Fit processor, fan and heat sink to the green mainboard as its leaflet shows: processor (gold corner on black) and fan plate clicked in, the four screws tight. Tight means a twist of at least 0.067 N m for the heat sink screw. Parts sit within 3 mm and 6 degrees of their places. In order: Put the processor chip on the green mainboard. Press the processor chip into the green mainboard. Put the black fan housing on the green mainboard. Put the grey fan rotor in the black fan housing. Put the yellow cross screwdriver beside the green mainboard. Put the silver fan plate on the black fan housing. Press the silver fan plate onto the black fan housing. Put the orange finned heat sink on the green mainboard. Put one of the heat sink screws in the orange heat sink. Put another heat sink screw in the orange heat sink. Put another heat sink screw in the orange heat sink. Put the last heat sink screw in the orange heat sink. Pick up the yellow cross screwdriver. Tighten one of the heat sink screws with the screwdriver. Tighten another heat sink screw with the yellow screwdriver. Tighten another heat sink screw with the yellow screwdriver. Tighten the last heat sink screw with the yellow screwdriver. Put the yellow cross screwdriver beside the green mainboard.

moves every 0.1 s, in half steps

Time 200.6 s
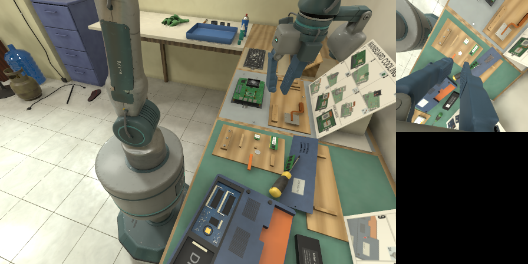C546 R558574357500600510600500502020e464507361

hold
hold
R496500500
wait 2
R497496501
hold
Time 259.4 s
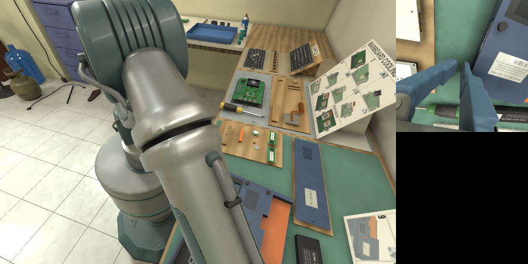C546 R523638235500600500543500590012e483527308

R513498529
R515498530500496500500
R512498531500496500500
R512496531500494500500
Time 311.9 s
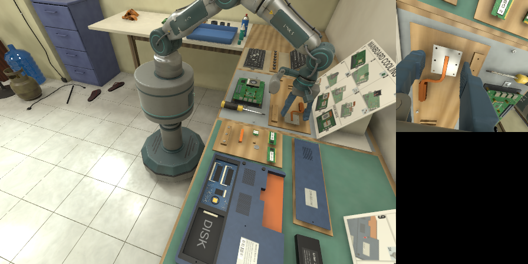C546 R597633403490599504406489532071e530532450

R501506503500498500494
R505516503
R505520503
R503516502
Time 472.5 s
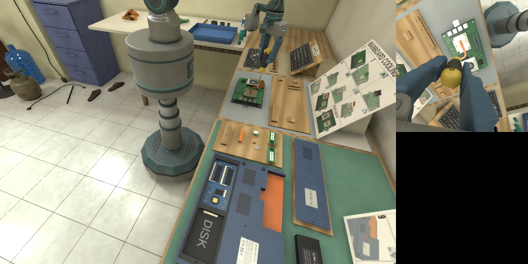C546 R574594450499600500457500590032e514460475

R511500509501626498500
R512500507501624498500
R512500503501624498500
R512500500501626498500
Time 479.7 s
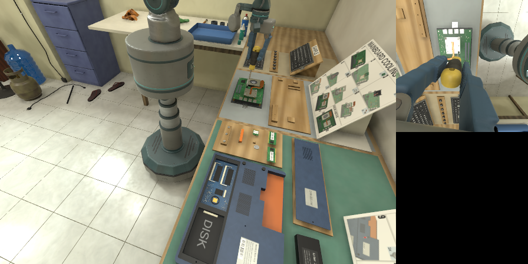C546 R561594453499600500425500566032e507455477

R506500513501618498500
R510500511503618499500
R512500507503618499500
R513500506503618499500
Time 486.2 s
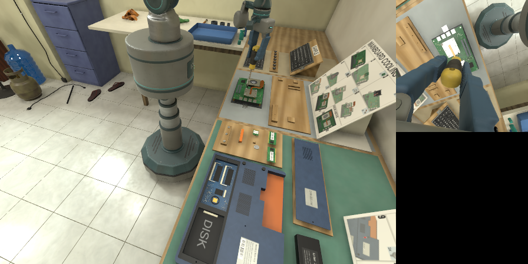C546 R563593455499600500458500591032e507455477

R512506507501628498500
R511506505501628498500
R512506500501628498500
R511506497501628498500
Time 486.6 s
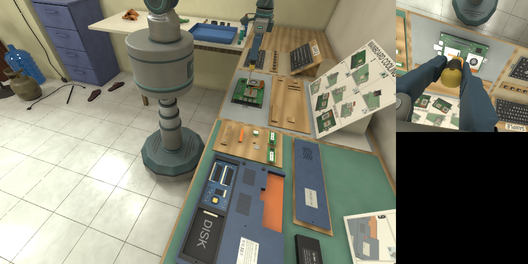C546 R566593455499600500543500590032e509456478

R510506495501628498500
R507506492501628498500
R505506491500626500500
R502506489500628500500
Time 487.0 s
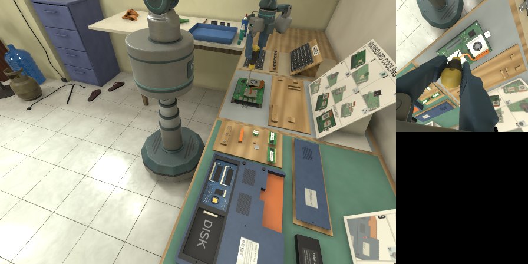C546 R568593453500600500597500525032e510457477

R500506488500628500500
R496506488501628498500
R491506488500628500500
R488506488500628500500
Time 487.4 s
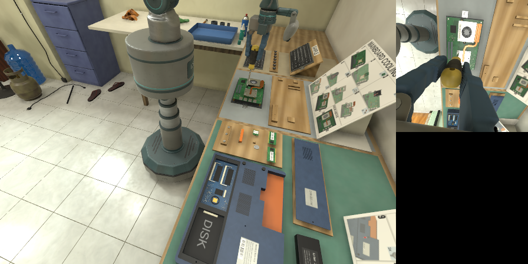C546 R568593450500600500581500441032e510457476

R487506490502628501500
R485506493502628501500
R483506497502628501500
R482504499500620500500
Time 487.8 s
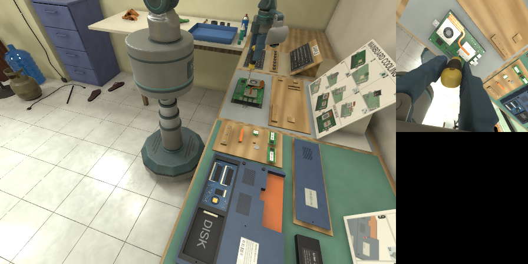C546 R566593448500600499507499400032e509457475

R487500502502578501500
R493496503502526501500
R502494504502458501500
R508492507500408500500
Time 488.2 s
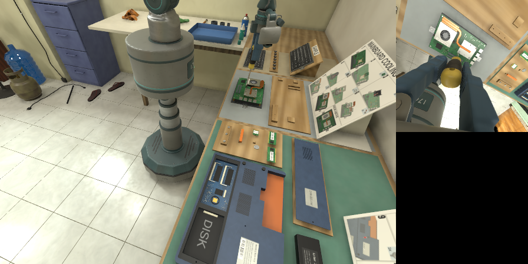C546 R565593448499600500504500400032e508457475

R512494507500380500500
R511496509501374498500
R509498512501374498500
R505496515501374498500
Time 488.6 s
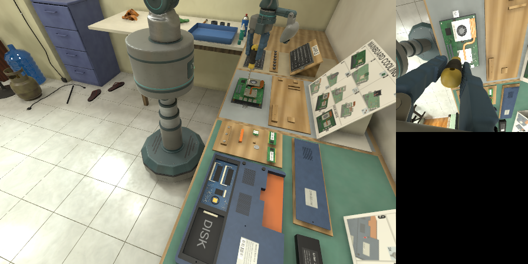C546 R568593450500600500578500438032e509457475

R501496517500374500500
R499496518500374500500
R495498516500376500500
R493498515500374500500
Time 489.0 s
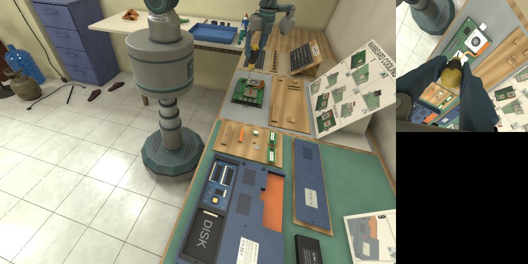C546 R567593453500600500598500520032e509457477

R490498513500374500500
R488498512500374500500
R485496510502374501500
R484496507502374501500
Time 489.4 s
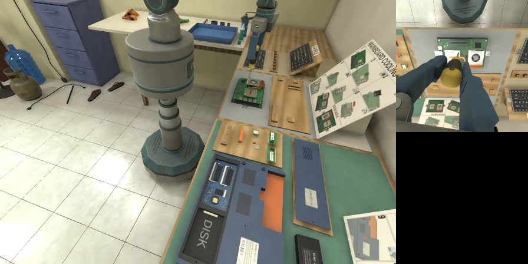C546 R565593455500600501547500588032e508456478

R483496501500374500500
R482498499500374500500
R483498497499374502500
R484498495499374502500
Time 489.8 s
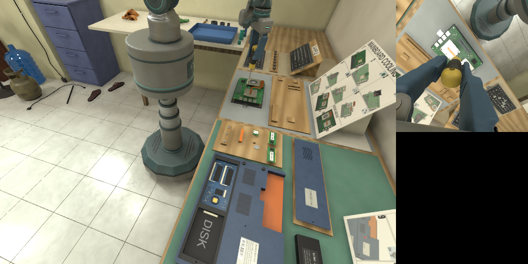C546 R562593455499600501463499593032e507455478

R489498491498374499500
R490498489500374500500
R492496486500374500500
R495496485500382500500
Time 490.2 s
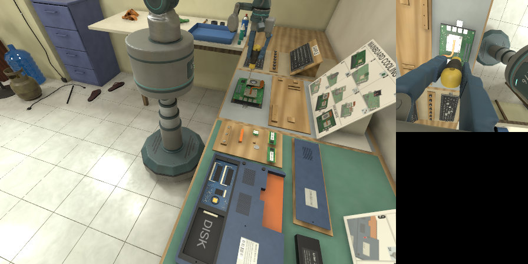C546 R561593452499600501405499531032e506455477

R498498492498422499500
R498498499498466499500
hold
hold
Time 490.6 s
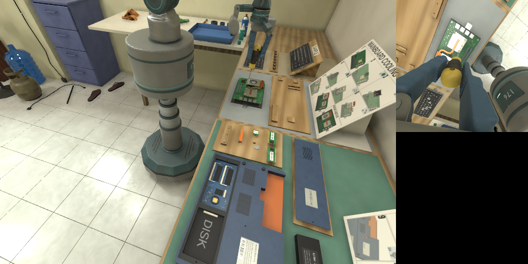C546 R561593451500600500400500507032e506455476

hold
R498500499
R498504499
R498506499
R497506501500506500500
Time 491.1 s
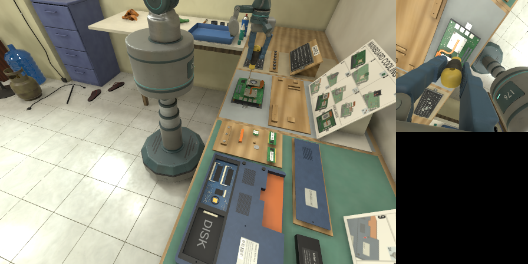C546 R561593451500600500400500507032e506455476

R498506508500548500500
R499506513500594500500
R501506517500622500500
R504506516500626500500
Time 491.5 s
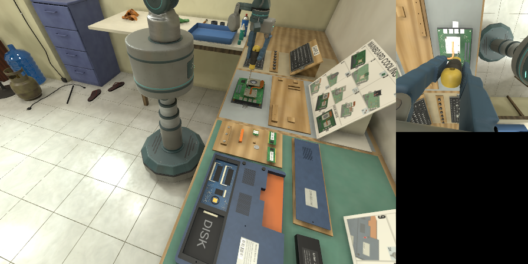C546 R561593453500600500424500565032e506455477

R507506516500626500500
R509506512501628498500
R511506509501628498500
R511506505501628498500
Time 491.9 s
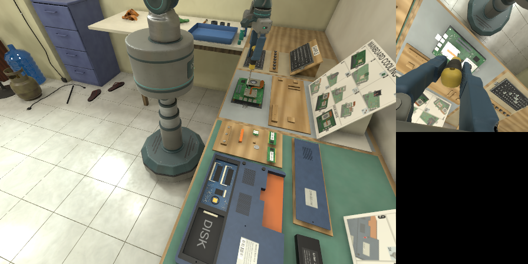C546 R564593455499600499501501600032e508456478

R512506503501626498500
R512506500501628498500
R512506496501628498500
R510504492501628498500
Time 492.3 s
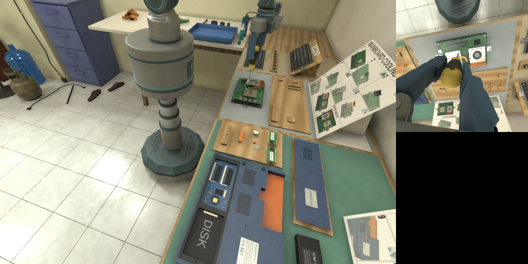C546 R567593455499600500577501563032e509457478

R506504490501626498500
R503506488501628498500
R501506487501628498500
R498506487500628500500
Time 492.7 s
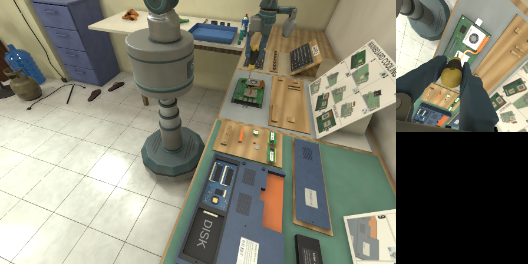C546 R568593452500600500598500481032e510457476

R494506487500628500500
R491506488500628500500
R487506490500628500500
R484506492500628500500
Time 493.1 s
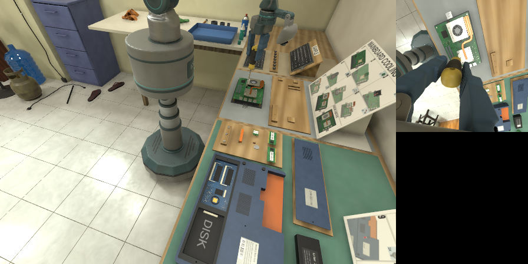C546 R567593449500600500548500412032e510458475

R481506496500628500500
R482504499502620501500
R487500502502578501500
R493494503502526501500
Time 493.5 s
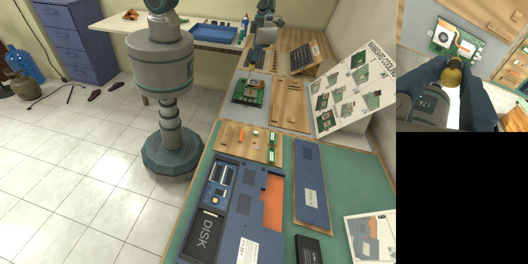C546 R565593448500600499484500401032e508457475

R501492505502458501500
R508492507502408501500
R512496507500380500500
R511496509500374500500
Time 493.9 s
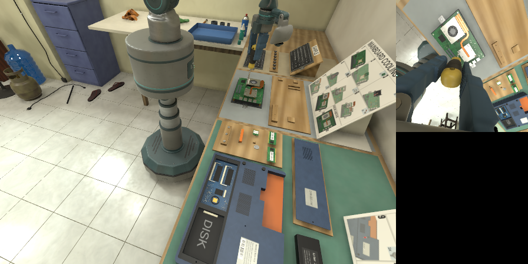C546 R567593449499600500545500411032e509457475

R508496514500374500500
R504496516501374498500
R501498517501374498500
R500498516501374498500
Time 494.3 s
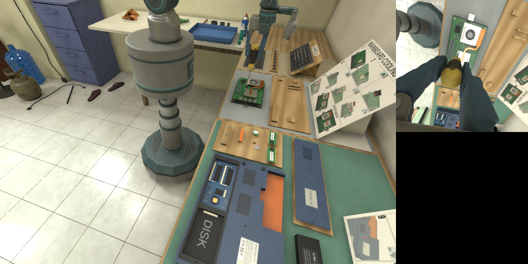C546 R568593452500600500597500477032e510457476

R495498516500374500500
R493496515500374500500
R489496514500374500500
R488498512500374500500
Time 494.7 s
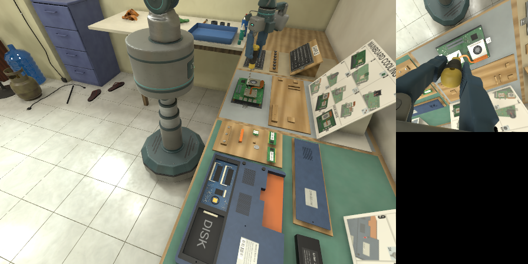C546 R567593455500600500580500560032e509456477

R485498510500374500500
R482498506500374500500
R483496501500374500500
R482496499499374502500
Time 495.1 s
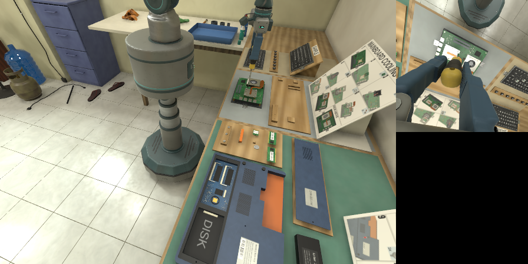C546 R564593455500600501505499600032e507455478

R484498495499374502500
R485498493499374502500
R487498490500374500500
R490496489500374500500
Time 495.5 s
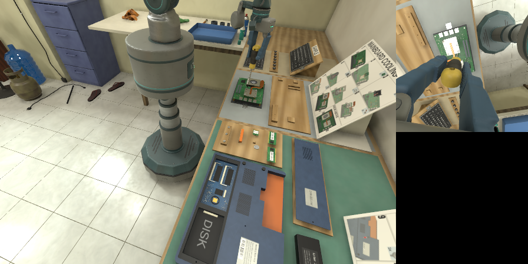C546 R561593454500600501427499568032e506455477

R492498486500374500500
R497498486497382501500
R498498492498422499500
R498496499498468499500
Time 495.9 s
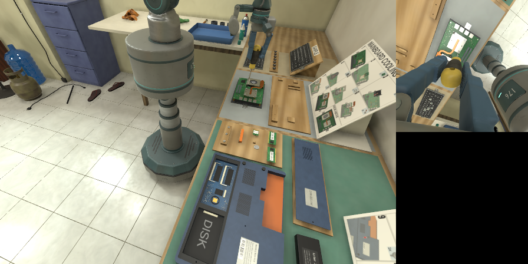C546 R561593451500600500400500508032e506455476

hold
R499496502500500500500
R499498502
R497498501500498500500
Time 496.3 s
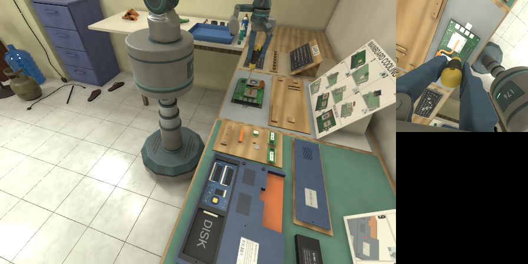C546 R561593451500600500400500507032e506455476

hold
hold
R498498499
R498498496
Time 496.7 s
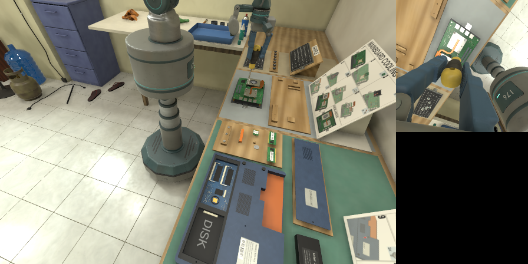C546 R561593451500600500400500506032e506455476

R498500496
R498502499
R499506502
R498506503500508500500
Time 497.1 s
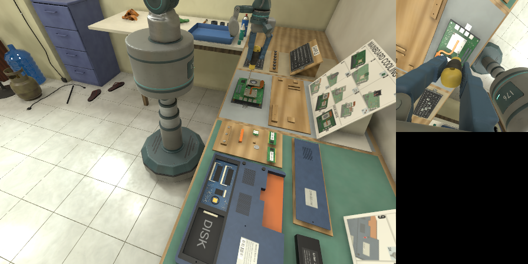C546 R561593450499600500400499507032e506455476

R498504508500548500500
R498504515500594500500
R500504519500622500500
R503504518501626498500
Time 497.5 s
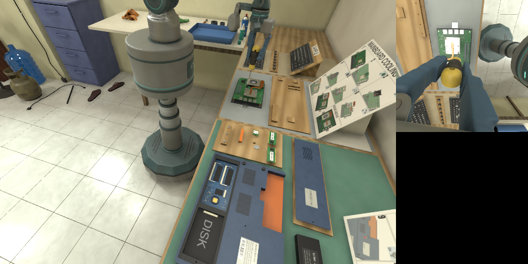C546 R561593453499600499424500565032e506455477

R507504516501626498500
R510504515501628498500
R512504512501628498500
R514504508501628498500
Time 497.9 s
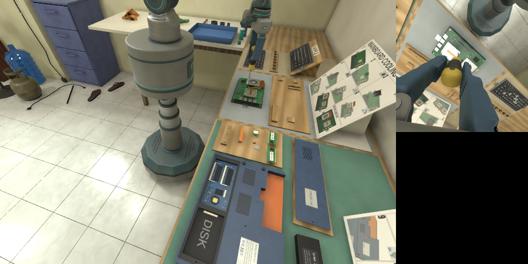C546 R563593455499600499501501600032e507456478

R514504504501628498500
R513504501501628498500
R511504497501626498500
R513500494499626497500
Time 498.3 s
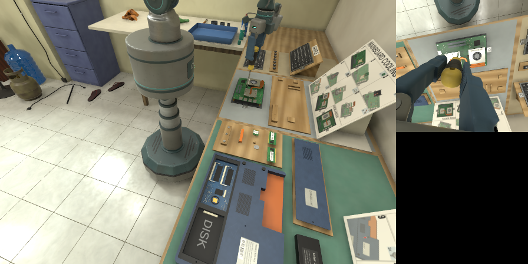C546 R566594455499600501577501563032e510457477

R511498490499626497500
R507498488499626497500
R504498486498626499500
R500498484497626501500
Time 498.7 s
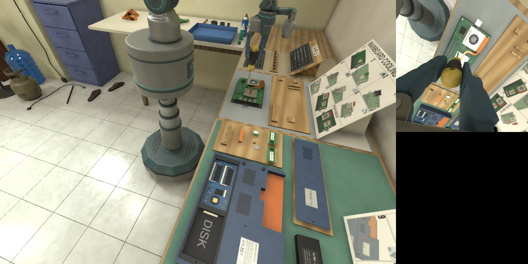C546 R568594452500600501598500481032e511458476

R496498484497626501500
R492498486499626502500
R488498488499626502500
R486498489499626502500
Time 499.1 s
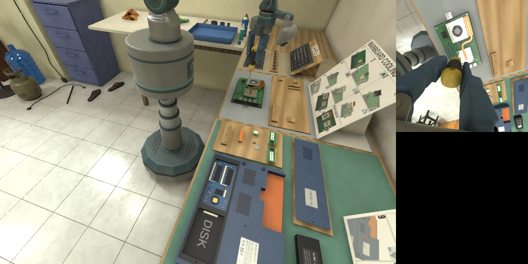C546 R567594449500600500548500412032e510458475

R484498492499626502500
R484498495502618501500
R488494500502578501500
R495488501501526503500
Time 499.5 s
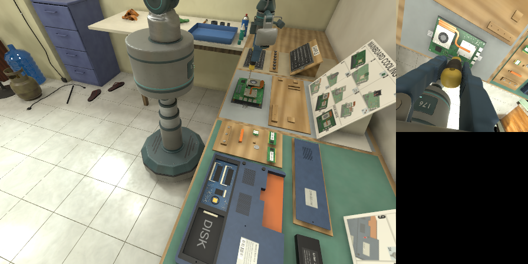C546 R565594448500600500483500401032e509457474

R504488505499456502500
R510492506500406500500
R511496509500378500500
R510496511500374500500
